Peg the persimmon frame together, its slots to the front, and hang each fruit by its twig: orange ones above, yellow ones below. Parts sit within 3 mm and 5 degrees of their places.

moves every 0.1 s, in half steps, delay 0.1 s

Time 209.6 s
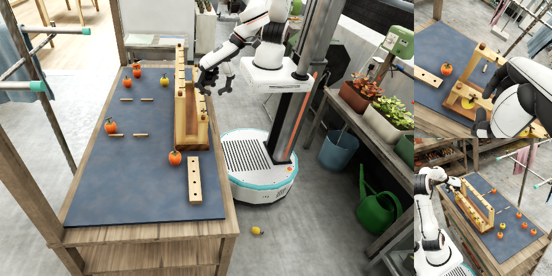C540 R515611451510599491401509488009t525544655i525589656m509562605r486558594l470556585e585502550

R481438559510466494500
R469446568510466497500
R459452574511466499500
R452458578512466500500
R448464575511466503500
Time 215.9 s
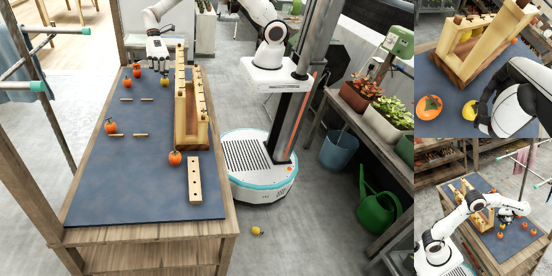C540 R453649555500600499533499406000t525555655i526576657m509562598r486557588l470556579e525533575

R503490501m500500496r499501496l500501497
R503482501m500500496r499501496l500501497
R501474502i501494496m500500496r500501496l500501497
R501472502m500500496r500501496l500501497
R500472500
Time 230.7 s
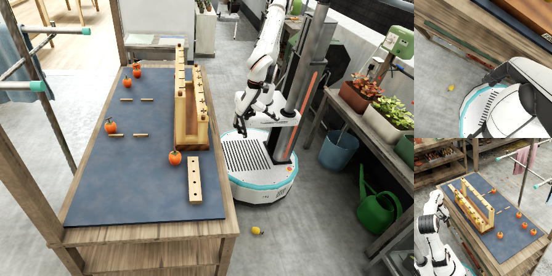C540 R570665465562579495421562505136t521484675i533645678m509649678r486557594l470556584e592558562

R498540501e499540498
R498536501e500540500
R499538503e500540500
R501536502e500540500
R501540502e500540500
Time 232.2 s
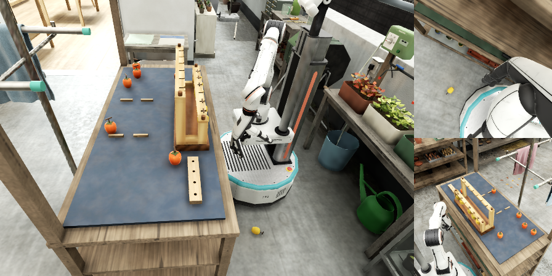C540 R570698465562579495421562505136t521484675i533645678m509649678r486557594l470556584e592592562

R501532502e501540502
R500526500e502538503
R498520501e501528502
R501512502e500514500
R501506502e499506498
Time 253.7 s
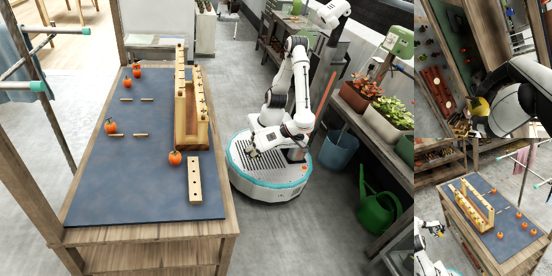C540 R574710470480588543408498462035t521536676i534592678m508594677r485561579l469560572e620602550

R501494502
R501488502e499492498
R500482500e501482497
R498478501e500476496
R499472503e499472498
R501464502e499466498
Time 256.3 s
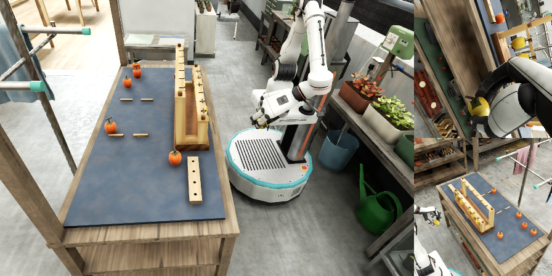C540 R574659470480588543408498462035t522536676i533592678m509593677r485561579l469560572e620552551

R500460500e501460497
R498462501e500460496
R499458503e499460498
R499456503e500460500
R501458502e499460498
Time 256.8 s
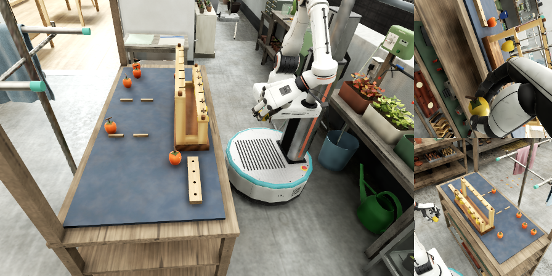C540 R574648470480588543408498462035t522536676i533592678m509593677r485561579l469560572e620541551

R501458502e501460497
R501458502e499460498
R498458501e499460498
R498460501e499460498
R499460503e499460498
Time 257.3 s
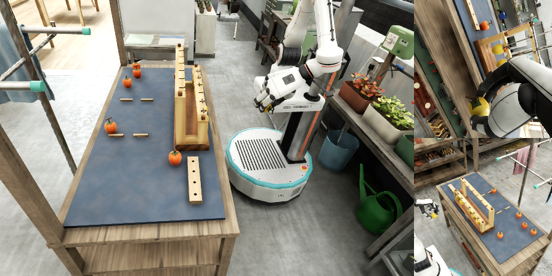C540 R574637470480588543408498462035t522536676i533592678m509593677r485561579l469560572e620530551

R499458503e499460498
R501456502e500460500
R501456502e500460500
R499458503e499460498
R499458503m500499500e499460498
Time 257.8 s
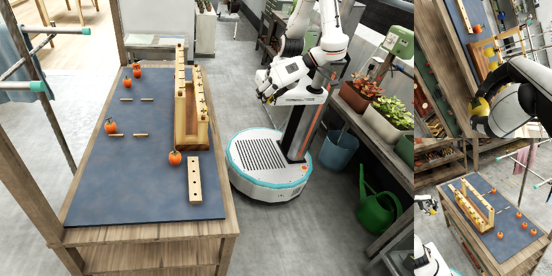C540 R574625470480588543408498462035t522536676i533592678m509593677r485561579l469560572e620519551

R498458501e501460497
R500460500e501460497
R501460502e501460497
R499464503e500460496
R499468503e499460494
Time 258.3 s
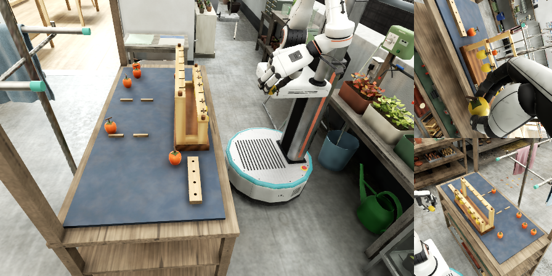C540 R574614470480588543408498462035t522536676i533592678m509594677r485561579l469560572e620507551

R499474503e499468494
R501482502e501480497
R499490503e499492498
R499492503
hold
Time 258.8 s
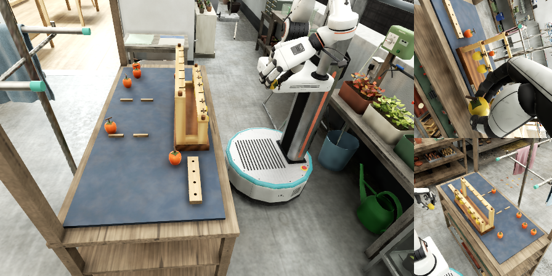C540 R574610470480588543408498462035t522536676i533592678m509594677r485561579l469560572e620502550

hold
R498498505
R487496521495500498500
R469494543488502495500
R451490564482502492500
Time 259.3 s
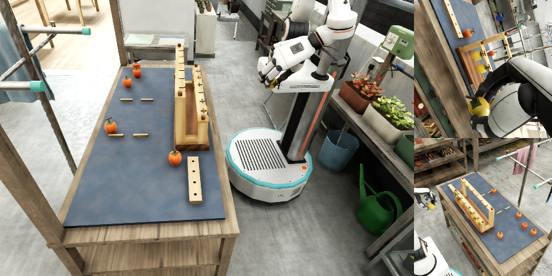C540 R572610473481589541408498462035t522536676i533592678m509594677r485561579l469560572e620501556

R440486580479504491500
R434486590476504490500
R432488591476504490500
R433488589477504492500
R437488584478504494500
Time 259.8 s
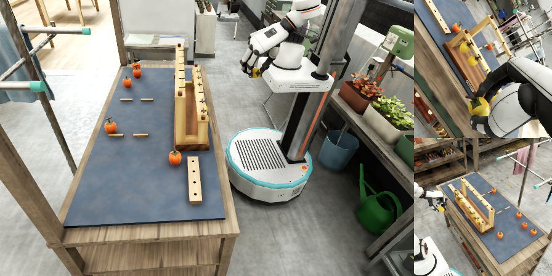C540 R555608494492597522406500465035t522536676i533592678m509594677r485561579l469560572e628501585

R443488578479504496500
R446490574481504495500
R447492573483504494500
R447492569484504495500
R450490565485504497500
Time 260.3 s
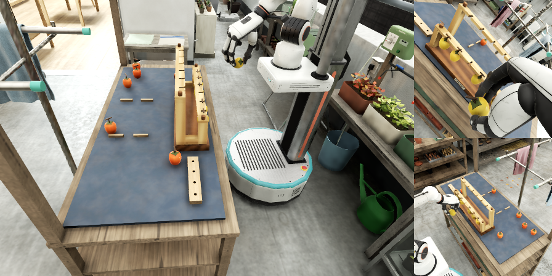C540 R541606513500600503405501468035t522536676i533592678m509594677r485561579l469560572e644505589

R455492562486504496500
R457496559486502496500
R458498556486502496500
R460500555487504498500
R460504555486504496500
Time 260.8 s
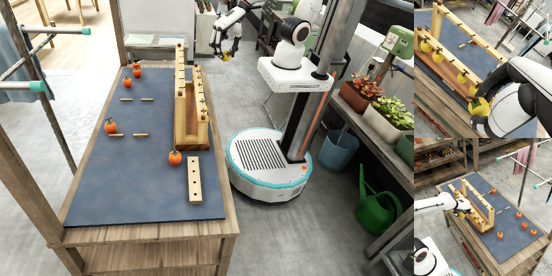C540 R529605528505599488405501470035t522536676i533592678m509594677r485561579l469560572e647504578

R457512559485502494500
R451520567484504493500
R444528575480504493500
R442538581478504494500
R440544585477504492500
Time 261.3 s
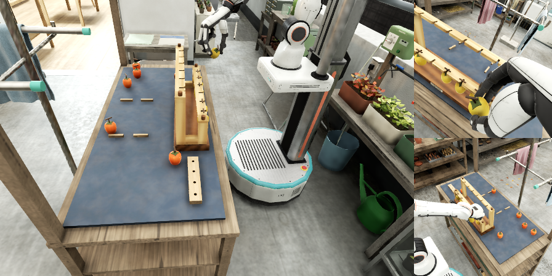C540 R515610545511595471404502472035t522536676i533592678m509594677r485561579l469560572e625500570

R438548586476504490500
R438548586476504490500
R439548583477504492500
R439548583477506492500
R439550583477506492500
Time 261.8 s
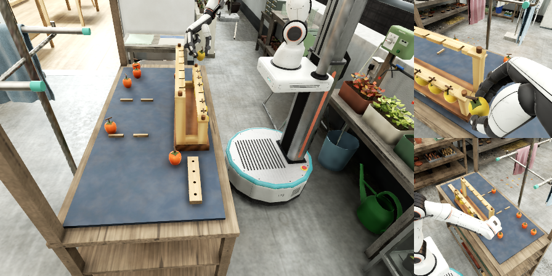C540 R498622567518584449404505474035t521536676i533592678m509594677r485561579l469560572e589507585

R439550583477504492500
R441548579477504492500
R441546579479506491500
R445548577479506491500
R447550573479506491500
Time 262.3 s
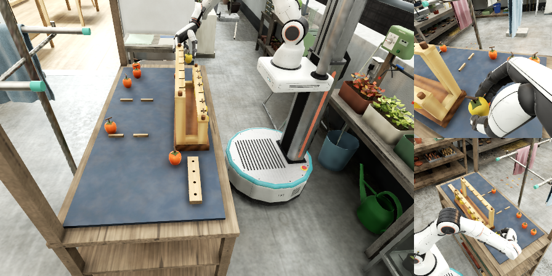C540 R481635589523569431403508476035t521536676i533592678m509594677r485561579l469560572e564530606

R461560552484504495500
R477570532492504498500
R490562510497502499500
R498546501
R502524496
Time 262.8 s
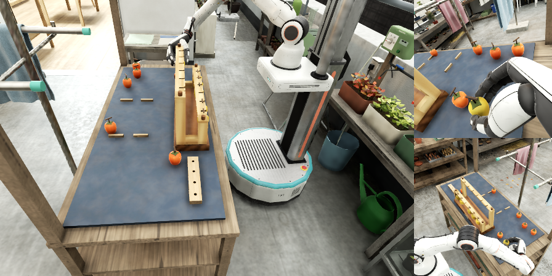C540 R473651599525559423403510476035t521536676i533592678m509594677r485561579l469560572e555550615

hold
hold
hold
hold
hold
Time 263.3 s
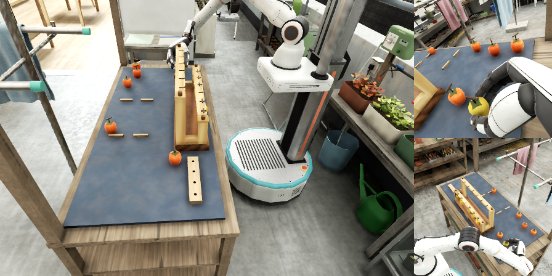C540 R473653599524560424403510477035t521536676i533592678m509594677r485561579l469560572e555550615

hold
R503496498
hold
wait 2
R501506497
R501516497499500503500
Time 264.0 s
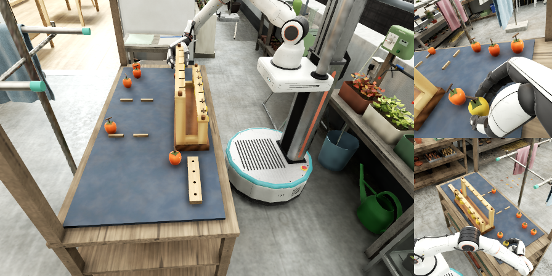C540 R473653599524560424403510477035t521536676i533592678m509594677r485561579l469560572e555550615

R503516498500500504500
R504512500
R502506499
hold
hold
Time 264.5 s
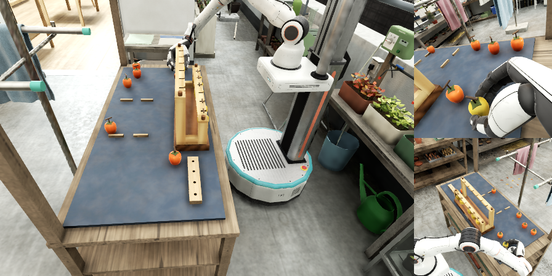C540 R473657599523560424403508477035t522536676i533592678m509594677r485561579l469560572e554552616

hold
Rt501504499i500497499
Rt500499500i500499500m500499500
Ri500501500m500501500
Rt500499500i500502500m500502500
Rt500499500i500502500m500503500
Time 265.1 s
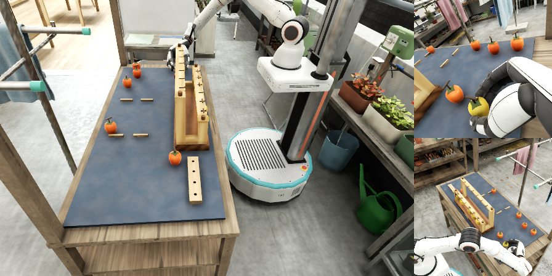C540 R473657599523560424403508477039t522534676i534594678m509595678r485561579l469560572e554551616

Rt500498500i500503500m500503500
Rt500492500i499512500m500509500r500498505l501497503
Rt500487500i500516500m500514500l500498504
Rt500490500r500498510l501497508
Rt500495500r500499507l501499505
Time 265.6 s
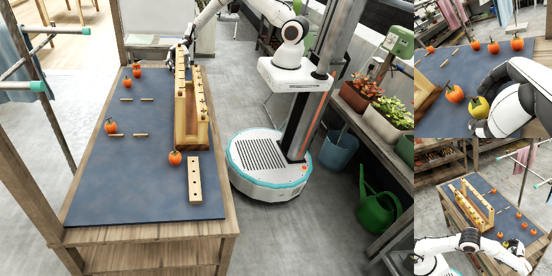C540 R473657599523560424403508477065t521522677i534609678m509609678r485559585l469557577e554551616

Rr500500505
Rr500500503l501500502
R502486499r500500503l501500502
R502464499l500500502
R502444499m500501500r500499502l500500502
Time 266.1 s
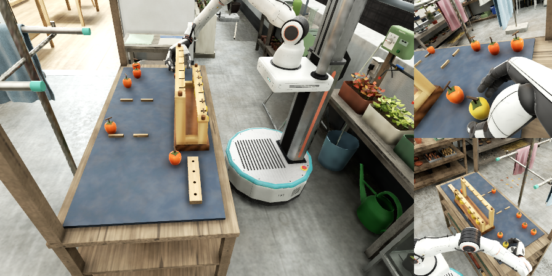C540 R473654599523560424403508477068t521521677i534611678m509611678r486558592l469556582e555549615

R502432499502500499500l500500502
R502436499507502501500
R503450498513502502500l501499501
R504468495521504504500
R503482494525506504500
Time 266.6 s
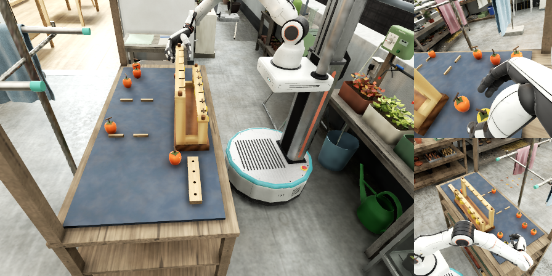C540 R473640599520568429402508481068t522521677i534611678m509611678r486557594l470555584e561536609

R505488493528506505500
R503488494531506506500
R504488495531506506500
R505488493531506506500
R505490493530506504500
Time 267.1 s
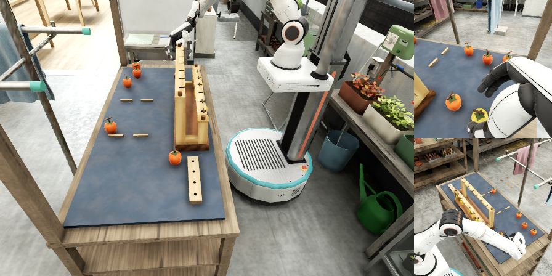C540 R473639598512585449401508490068t522521677i534611678m509611678r486557594l470555584e570522599

R505490493530508504500
R505492493531508506500
R504490491531506506500
R505490493531506506500
R503492494531506506500
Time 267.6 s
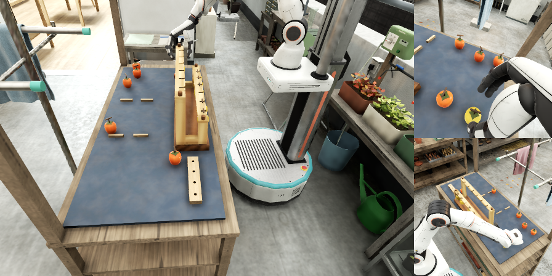C540 R473637598505597474400505499068t522521677i534611678m509611678r486557594l470555584e579513588

R503492494528506505500
R504492491528506505500
R505494493525504504500
R502496495518502504500
R501496497510502501500
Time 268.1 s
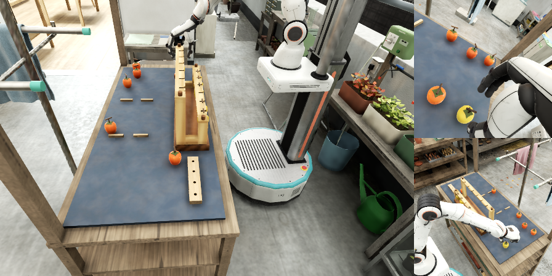C540 R473636598500600497400500505068t522521677i534611678m509611678r486557594l470555584e585509581

hold
hold
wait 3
R503500501
hold
R501500502
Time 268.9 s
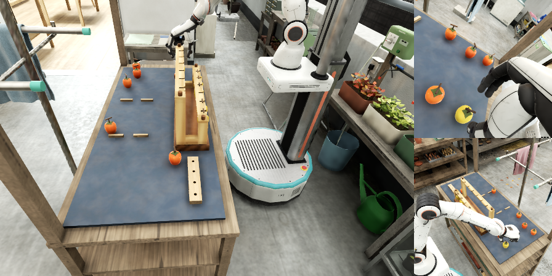C540 R474636598500600499400500505068t522521677i534611678m509611678r486557594l470555584e585508581

hold
R503498501
hold
Rt500496501i499506501m499493498
Rt499485502i495518502m498475484
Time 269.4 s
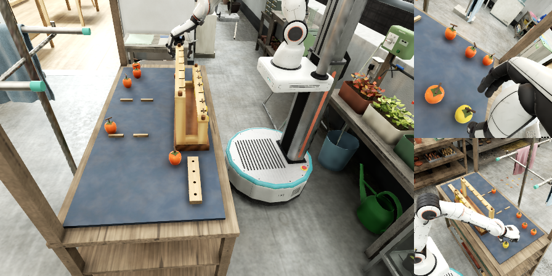C540 R474636598500600499400500505068t522521677i534611678m509611678r486557594l470555584e585508581

Rt501478501i493525501m498457459
Rt500470498i492528497m500460438
Ri492518496m501478448
Rt500486497i495511497m501494476
Rm501499492
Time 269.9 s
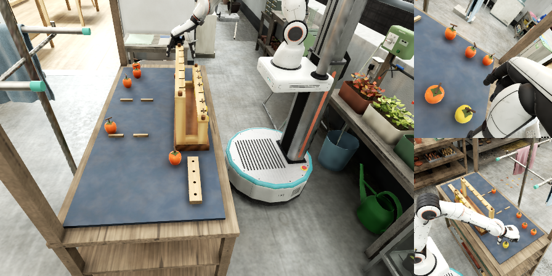C540 R474636598500600499400500505095t521487676i523646677m508562611r486557594l470555584e585508581

Rm501500496
Rt500499500
hold
Rt500511502i500488502
R502496499501502502500t500517502i499483502
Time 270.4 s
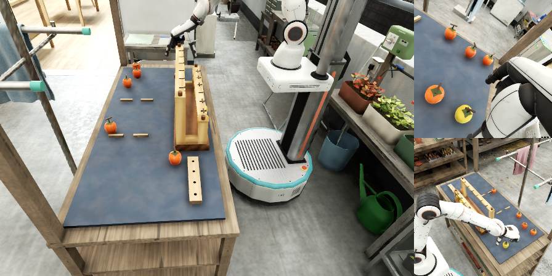C540 R474636598500600499400500505099t521484675i522648676m509562605r486557594l470555584e585508581

R502494499501504502500t500512501i500484501
R502494499500506500500t500510500i500488500
R501492502500508500500t500510500i500489500
R500492500500508500500t500511500i500488500
R502492499500508500500t500510500i500488500
